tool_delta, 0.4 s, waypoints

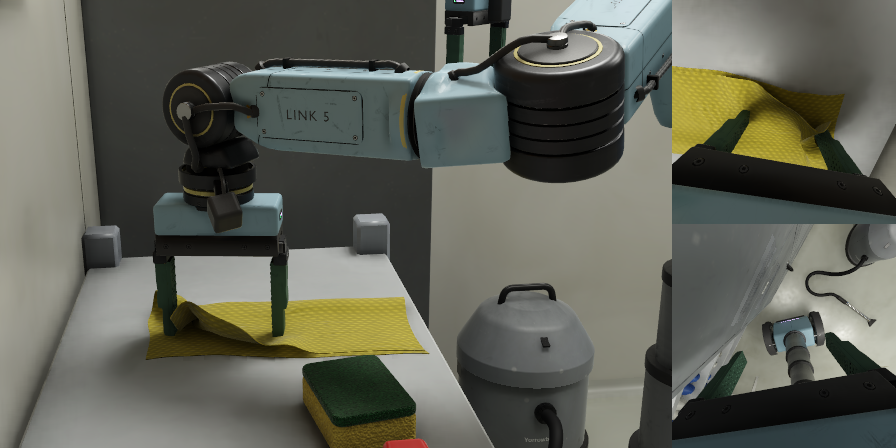R 204 181 1331, 0 100 0, 61 0 79, 110. L -109 340 793, 0 100 0, -100 0 4, 92. Camera 1314, 0 29 96, 100 1 0

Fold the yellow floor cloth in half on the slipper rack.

R500499500 L504506477501500500501
